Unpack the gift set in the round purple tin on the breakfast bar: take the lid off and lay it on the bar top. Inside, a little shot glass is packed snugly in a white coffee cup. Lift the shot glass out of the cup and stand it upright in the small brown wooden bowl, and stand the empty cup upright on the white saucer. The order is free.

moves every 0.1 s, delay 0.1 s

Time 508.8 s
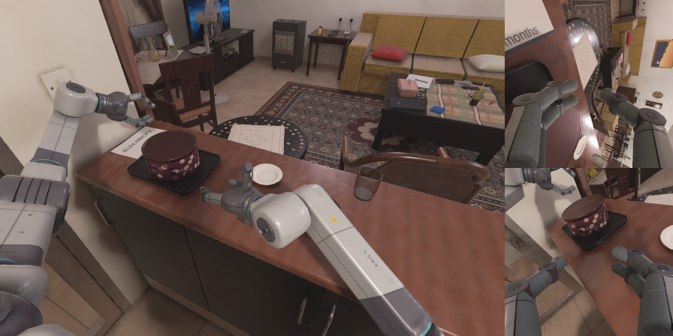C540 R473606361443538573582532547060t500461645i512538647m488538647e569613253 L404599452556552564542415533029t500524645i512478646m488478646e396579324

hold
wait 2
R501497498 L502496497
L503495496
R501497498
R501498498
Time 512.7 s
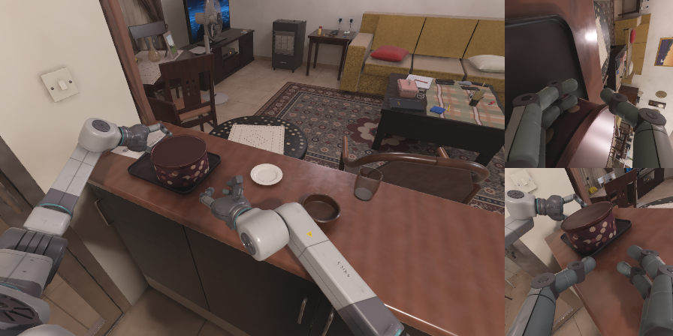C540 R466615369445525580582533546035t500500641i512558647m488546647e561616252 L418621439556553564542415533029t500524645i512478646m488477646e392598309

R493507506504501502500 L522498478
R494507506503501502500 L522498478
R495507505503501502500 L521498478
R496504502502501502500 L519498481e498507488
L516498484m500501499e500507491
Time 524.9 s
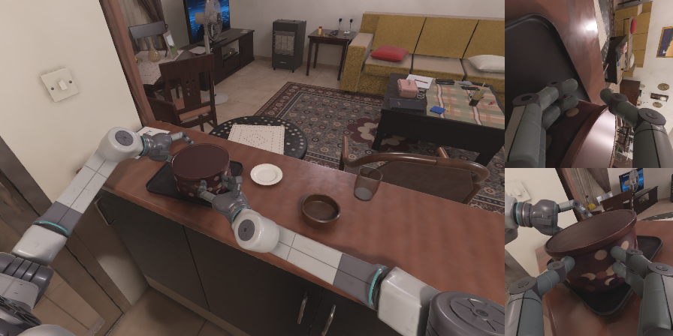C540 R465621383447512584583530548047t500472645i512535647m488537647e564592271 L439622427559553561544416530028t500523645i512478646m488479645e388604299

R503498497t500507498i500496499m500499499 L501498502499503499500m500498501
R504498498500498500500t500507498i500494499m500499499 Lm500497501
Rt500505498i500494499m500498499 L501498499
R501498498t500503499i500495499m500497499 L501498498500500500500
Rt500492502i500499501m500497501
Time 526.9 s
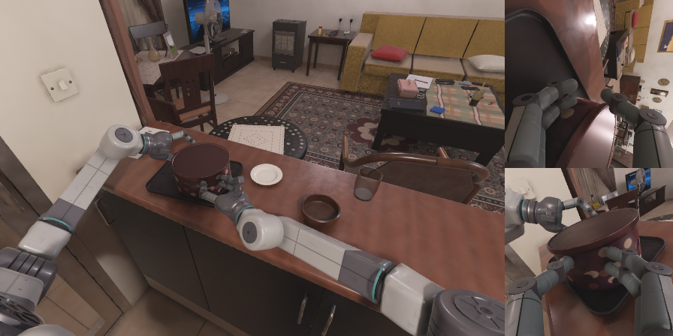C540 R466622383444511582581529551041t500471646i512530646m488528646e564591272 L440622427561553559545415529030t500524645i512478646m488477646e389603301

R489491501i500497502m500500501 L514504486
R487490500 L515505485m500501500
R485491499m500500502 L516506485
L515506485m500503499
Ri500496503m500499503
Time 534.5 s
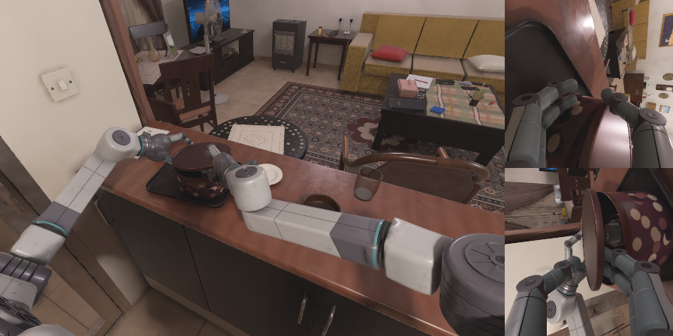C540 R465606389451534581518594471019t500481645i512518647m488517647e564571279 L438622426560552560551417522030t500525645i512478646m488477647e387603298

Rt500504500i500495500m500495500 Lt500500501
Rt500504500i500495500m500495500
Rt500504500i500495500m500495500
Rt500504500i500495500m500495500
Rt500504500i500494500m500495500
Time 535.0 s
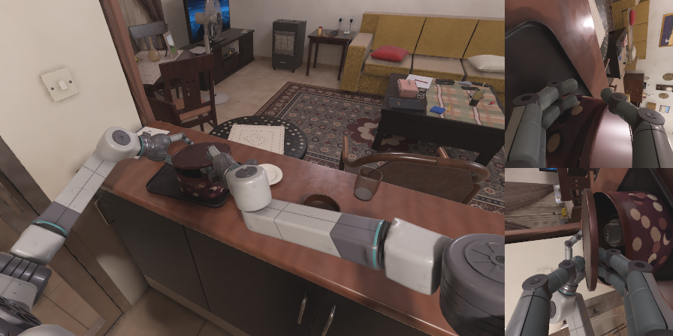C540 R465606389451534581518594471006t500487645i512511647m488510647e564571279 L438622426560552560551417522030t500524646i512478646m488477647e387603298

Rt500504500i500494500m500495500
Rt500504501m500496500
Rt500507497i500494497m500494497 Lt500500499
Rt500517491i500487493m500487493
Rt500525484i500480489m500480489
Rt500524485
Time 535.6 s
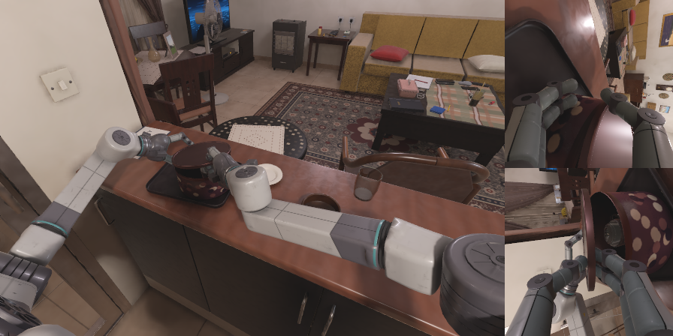C540 R465606389451534581518594471000t500491645i512506647m488506646e564571279 L438622426560552560551417522030t500524645i512478646m488477647e387603298

Ri500480489m500480489
Lt500501500
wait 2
R503488497 Lt500506500i500494500m500494500
R505477496 Lt500513500i500488500m500489500
R508469494500501500500 Lt500516500i500483500m500484500
R512469491500502500500 Lt500517500i500482500m500482500
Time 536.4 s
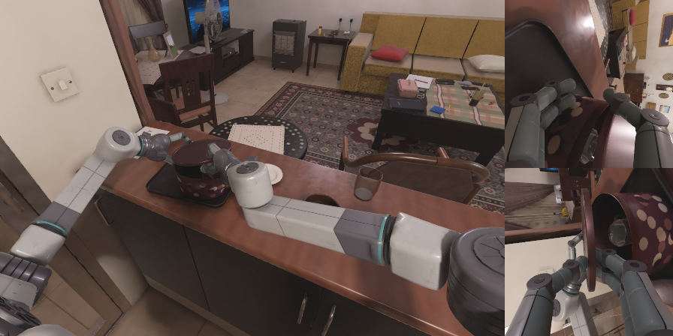C540 R466602389451534581518594471000t500492645i512506646m488506646e566567280 L438622426560552560551417522040t500530645i512473646m488473647e387603298

R522477484500504500500 Lt500512500i500486500m500486500
R531486476501506501500
R539494471501508501500
R543499469501508500500 L500497499
R545500467500509500500 L496495504
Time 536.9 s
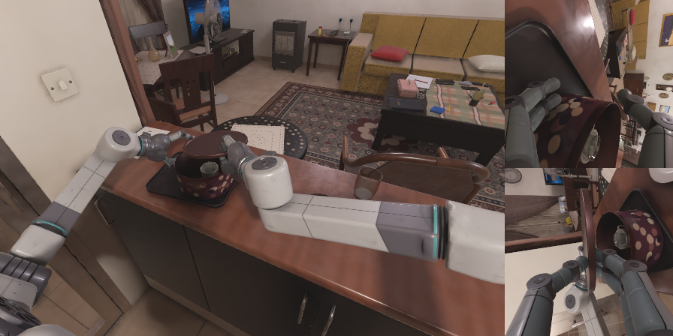C540 R479592379459533585514594470000t500492645i512506646m488506646e582559277 L438622426560552560551417522075t500547645i512455646m488455647e387603298

R543501467500510500500 L492489509500499502500
R544502466501510500500 L494474507498498506500e496482515
R544502466501509500500 L498459502497498510500e489472516
R545501467501509500500 L502452498497500514500e487464518
R545501467501510501500 L505457495497502516500e491464518
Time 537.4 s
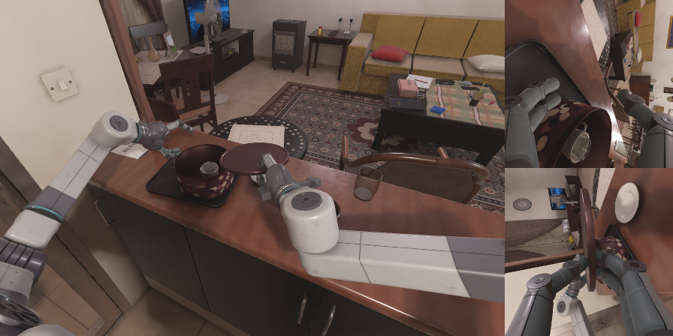C540 R503593362474532591509595469000t500492645i512506646m488506646e603559266 L435612429555558560557421525075t500547645i512454646m488454647e384596303

R545501467500510500500 L506468492499506517500
R544501467500510500500 L508484489500510516500
R544502467501510500500 L510496487500512515500
R543502468501510500500 L511500486500512514500
R544501469500509500500 L512501486501513513500
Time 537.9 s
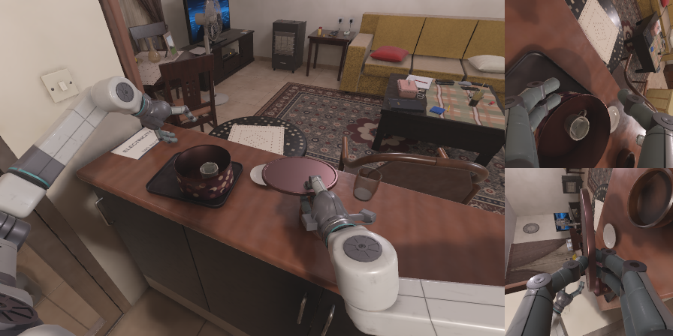C539 R527595345490531595503595469000t500492645i512506646m488506646e619561251 L438600425542574553580443517075t500547645i512454646m488454647e381582310

R545501469500509500500 L512502486501513514500
R546503472501508500500 L512502485500513514500
R548504475501507500500 L512502485500513514500
R550505481500506500500e520497454 L512502486501513513500
R551506485500505500500e517494453 L512502486501513513500
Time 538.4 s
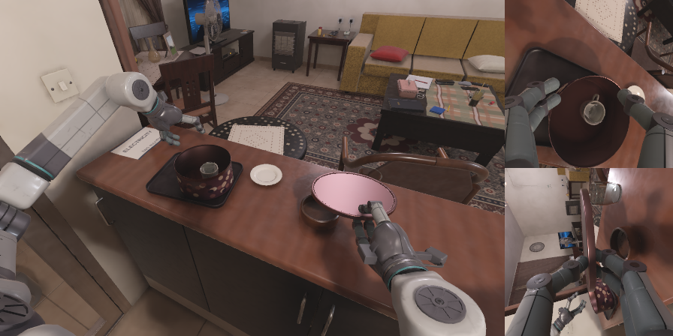C539 R552597329505530595498595470000t500492645i512506646m488506646e632563229 L444603418533583544594466495075t500547645i512454646m488454647e381579313

R552507488e514495449 L512502486500513514500
R553508489500503500500e511496448 L512502486500513514500
R553508489500503500500e506496452 L512502486501512513500
R554509489500503500500e504494453 L511502487501511512500
R551511489500502500500 L508502490500509509500
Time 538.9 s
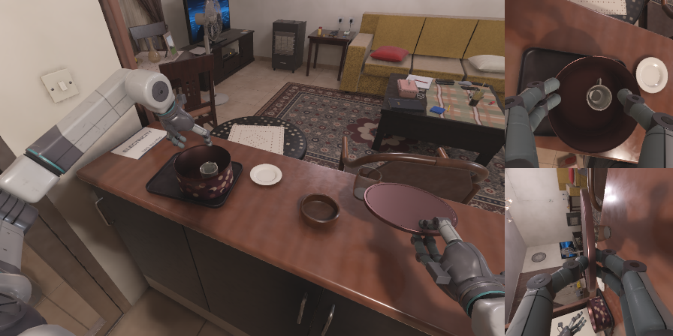C539 R581601323512531595496595470000t500492645i512506646m488506646e638560202 L450605411521590539595490471075t500547645i512454646m488454647e383577316

R549515491500502500500 L505500493500506506500
R533525494499502501500 L502499496500503503500
R518534496498501501500
R507534499498500500500
R502529500498500500500
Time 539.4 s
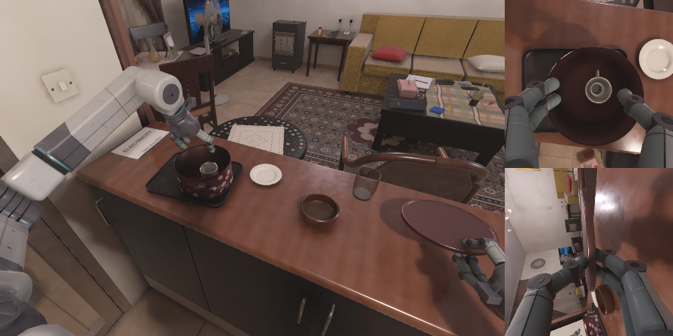C539 R601613319514532594494595468000t500492645i512506646m488506646e638561188 L452606408515591537592500462075t500547645i512454646m488454647e385577317

R499521499497500500500
R499517499497500500500
R500514499497500500500 L500498498
R500514499497500501500e500501509
R500513499497500501500
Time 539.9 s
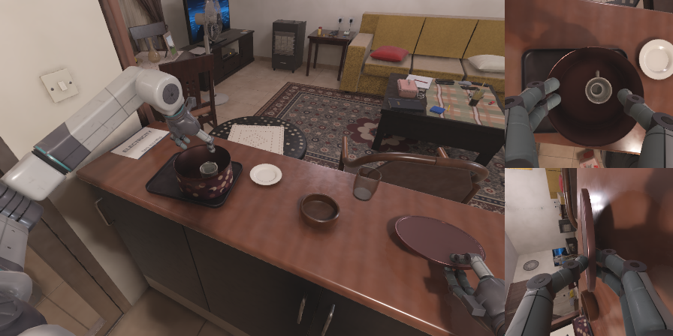C539 R602626319514537592494593464000t500492645i512506646m488506646e638565192 L452606408515591537593500462075t500547645i512454646m488454647e385577317

R500511500
R500507499499500500500
hold
hold
R499499498498501500500t500518491i500485493m500484493 L499509499499500501500
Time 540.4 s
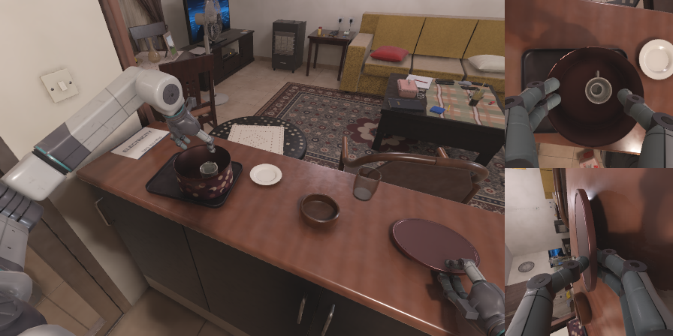C539 R602631320514540591494592461000t500492644i512506646m488506646e638565194 L452606408515591537593500462075t500547645i512454646m488454647e385577317

R498499498496501500500t500506497i500495498m500494498 L498520499497500501500
R498500500494501501500t500499500i500501500m500501500 L497527500496500501500
R500501502493500501500t500499500 L493525502496500502500
R500501502491500501500t500499499i500501499m500501499 L485515508
R501500502490500502500t500498500i500502499m500501499 L478504513
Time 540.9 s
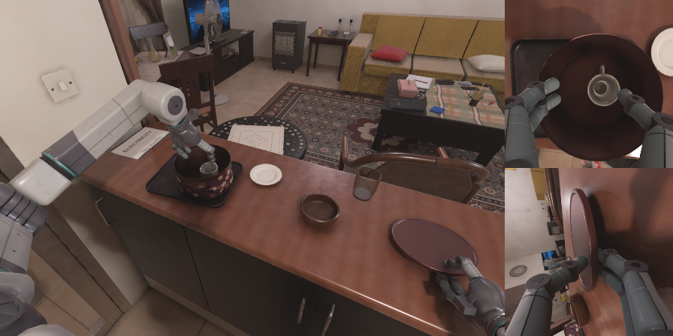C539 R601632320514547587492588454001t500490645i512508647m488508647e638564196 L451616409513594532593500462075t500547645i512454646m488454647e386580317

R501500502488500502500t500494500i500507499m500507499 L473499516
R500500503487500502500t500487501i500514500m500514500e501490512 L472499517
R499500502486500502500t500480501i500519500m500519500 L472499517m500498500
R500500501486500502500t500480500i500519500m500519500 L473499517
R500499500486500502500t500482500i500518500m500518500e500489513 L473498517
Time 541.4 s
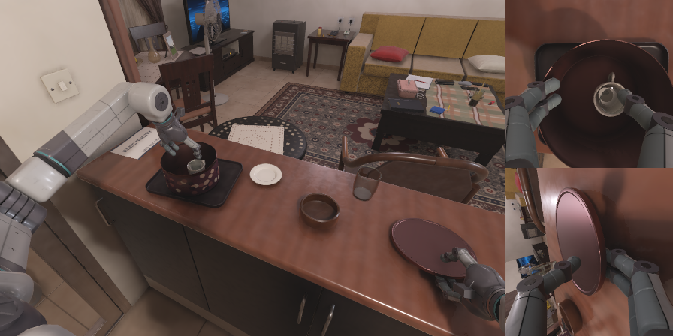C539 R602633321512565575489576435025t500478645i512520646m488520646e638558201 L437618418513594532592500462075t500547645i512455646m488455647e386578318

R500499498486501502500t500490500 L474498517
R499499495486501502500i500509500m500509500e499491513 L473498516
R499499493488500502500i500508500m500508500 L473499516
R499499492491500502500m500507500 L473499516
R499497490494500501500i500506501m500506501 L475498516i500498500m500498499
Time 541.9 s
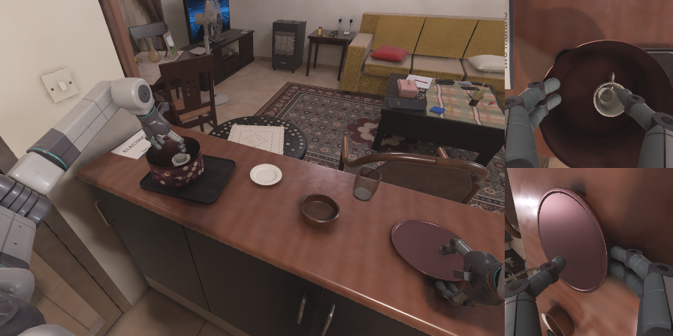C539 R601633320509582557487557419057t500461646i512536646m488536646e638553207 L423618428513594532593500462075t500547645i512455646m488455647e388577320

R499493490i500505501m500505501 L480497513
R500488491 L487495509502500499500
R500481493501500500500i500499500m500499500 L500492501505500498500i500498501m500498500e498504498
R500474495502500500500i500497500m500497500 L512490493506499498500m500499500
R499464495503500500500 L518489489506500498500i500499500m500501500
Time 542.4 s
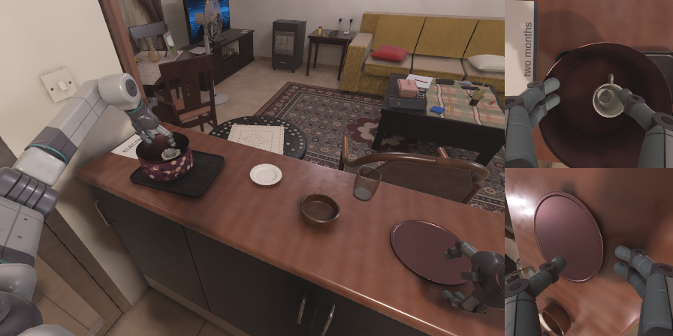C540 R601629315509585552486553416063t500461646i512542647m488542647e639550203 L415617434515593534592500462076t500547645i512454647m488453646e390576321

R500459495504501499500 L517489491505500498500i500501499
R500464496504500499500 L511494494
R501475497503500500500i500499500 L503497497i500501500m500501501
R501486499
R500495499
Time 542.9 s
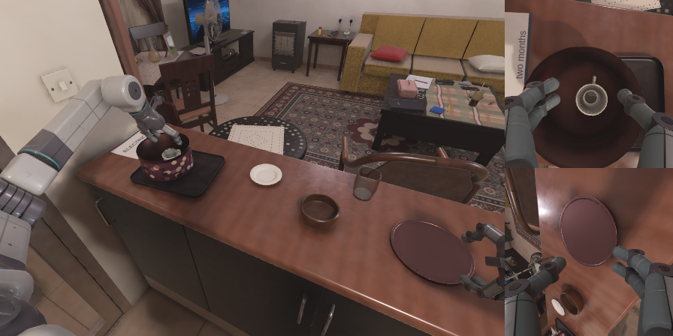C539 R600611314509581558487558420061t500461646i512539647m488539647e639547196 L421613431516590540593500462076t500547645i512454646m488454646e386577318

L501498499
hold
L500499497501500500500t500498500i500503500m500502500
L500505493503501499500t500497500
L501512489505502498500t500488499i500509499m500509499
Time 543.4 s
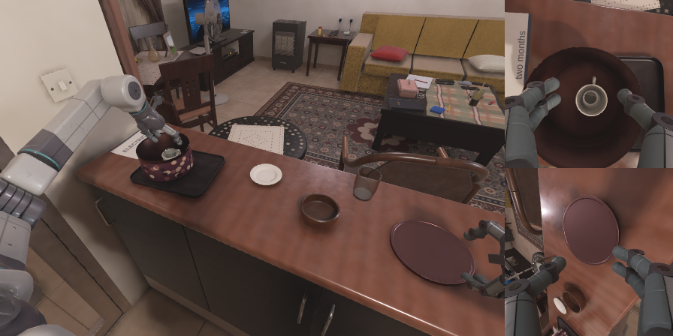C539 R600610314509581558486558420060t500461646i512539647m488539647e639546196 L421614431517590541593500462075t500547645i512454647m488454647e385577318

L501517489505501498500t500499500i500501500m500501500
L501518491504501499500t500489499i500509499m500509499
R501499499 L501518495t500504500i500498500m500498500
L501517498
L501516499t500506501
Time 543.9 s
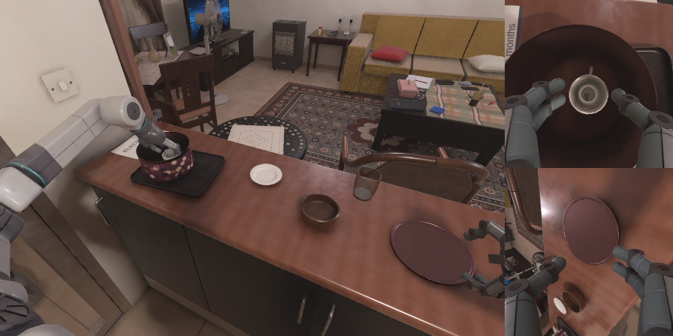C539 R600610314509581558486558420060t500461646i512539647m488539647e639546196 L421623427520586546592501460059t500538645i512462646m488462646e379578311

L500513498
L500507498
hold
hold
hold
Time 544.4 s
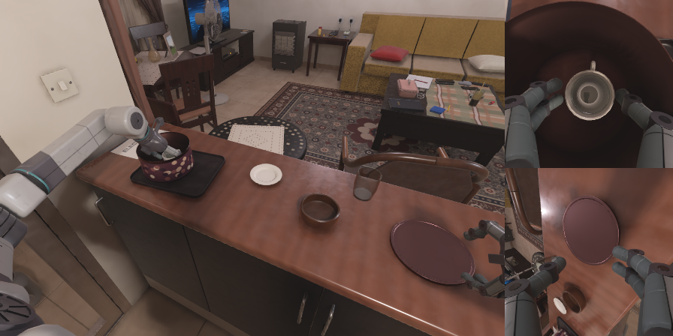C539 R600610314509581558486558420060t500461646i512539647m488539647e639546196 L421629427520586546592500460068t500544646i512458646m488458646e380580311

Lt500495499i500505500m500505500
hold
Lt500495500i500505500m500505500
Lt500495500i500505500m500505500
Lt500495500i500505500m500505500
Lt500495500i500505500m500505500
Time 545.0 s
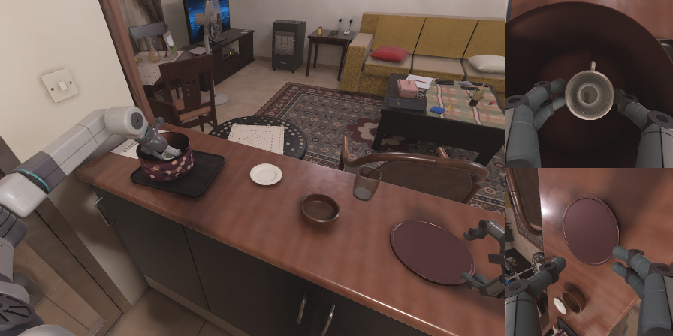C539 R600610314509581558486558420060t500461646i512539647m488539647e639546196 L421629427520586546592500460056t500537645i512464646m488464646e380580311

Lt500495500i500505500m500505500
Lt500495500i500505500m500505500
Lt500501500i500499500m500505500
Lt500497500i500502500m500502500
Lt500492498i500505499m500505499
Lt500486497i500510498m500508498
Lt500486497m500509498
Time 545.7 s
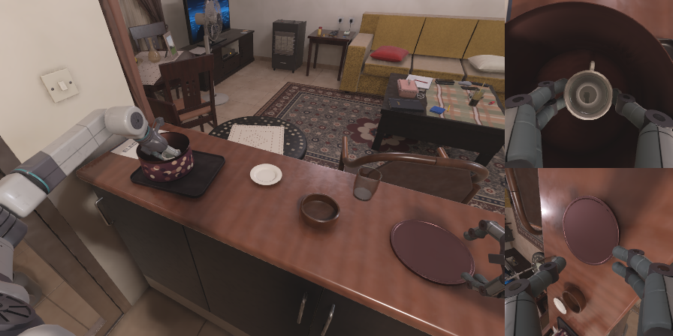C539 R600610314509581558486558420060t500461646i512539647m488539647e639546196 L421629427520586546592500460048t500533645i512468646m488469647e380580311

Lt500486497i500510498m500511498
Li500510498
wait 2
L501486498
L501473498
L500461498
L500456498e501491505
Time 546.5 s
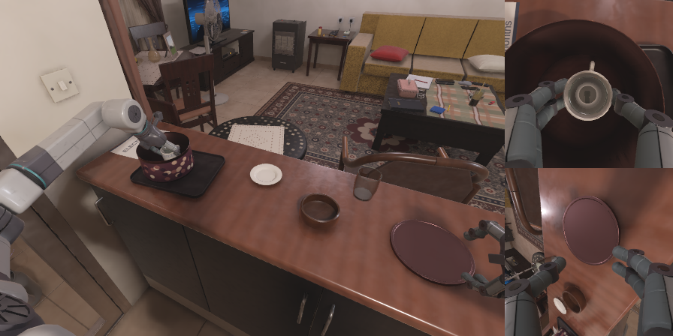C539 R600610314509581558486558420060t500461646i512539647m488539647e639546196 L422622427520586546592500460046t500532645i512468646m488469647e379578311

L500452498e502492506
Re500496502 L502454498
L511458496
L522462494
L537478491
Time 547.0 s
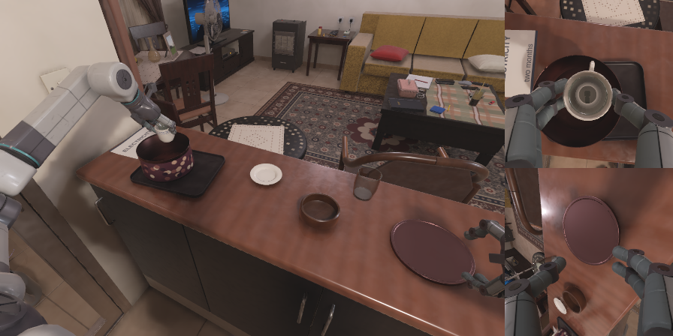C540 R600610314509581558486558420060t500461646i512539647m488539647e639545196 L424599426520586546592500460046t500532645i512468646m488469647e380573314

L549492490500499500500
L556501489
L556502489
L554503488
L554502488500499499500
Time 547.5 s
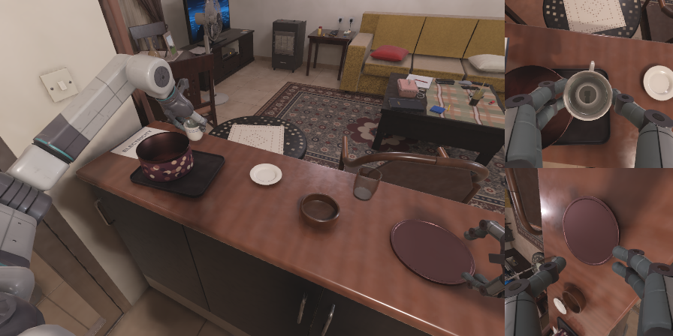C540 R600610314509581558486558420060t500461646i512539647m488539647e638545196 L451597421519587546592501461046t500532645i512468646m488469647e388576320

L553502488e529513514
L553503488e532513514
L554503489501500500500
L553503489501499500500
L553503488500499500500
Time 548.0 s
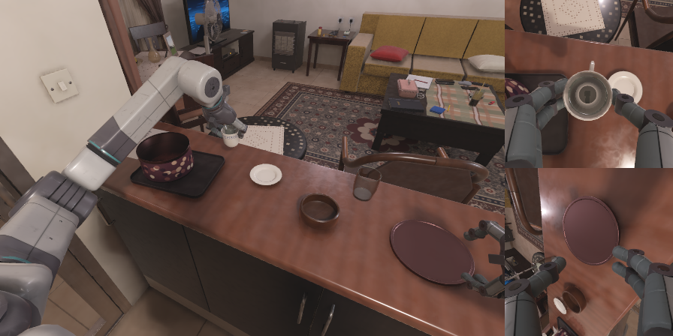C539 R600610314509581558486558420060t500461646i512539647m488539647e638545196 L480600416519586547593500462046t500532645i512468646m488469647e403582327

L552505488
L544512491
L535522493e526512502
L519530495e514515497
L506535497e504515494
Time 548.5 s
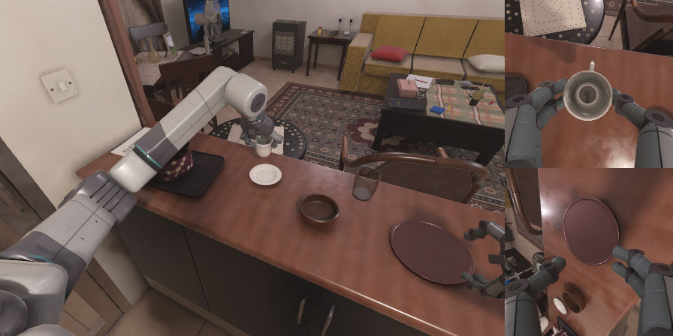C539 R600610314509581558486558420060t500461646i512539647m488539647e638545196 L504608411518586547593500463046t500532645i512468646m488469647e419586332

L500532499
L499523499
L499511499
hold
hold
